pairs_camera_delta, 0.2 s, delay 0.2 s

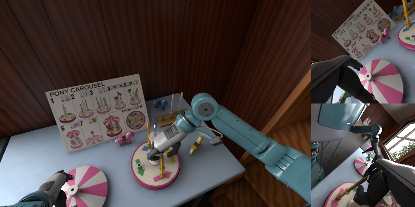R 23 182 481, -10 77 63, -94 14 -32, 14, tips 17 26 107, 17 68 108, 6 43 74. L -273 291 449, 0 75 66, 37 61 -70, 96, tips 15 12 123, 21 -106 124, 4 -106 125. Base. Head -22 41. Camera 637, 0 -75 -66

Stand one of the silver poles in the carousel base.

R: position x=+1 y=-29 z=-23 rotation rx=+0.0 ry=+0.6 rz=+0.5 grip=-1 thumb thumb_x=+0 thumb_y=+0 thumb_z=+0 index index_x=+1 index_y=-1 index_z=+0 middle middle_x=+0 middle_y=+0 middle_z=+0 | L: position x=+0 y=+0 z=+0 | base forward=+0 left=+0 turn_left=+0.0
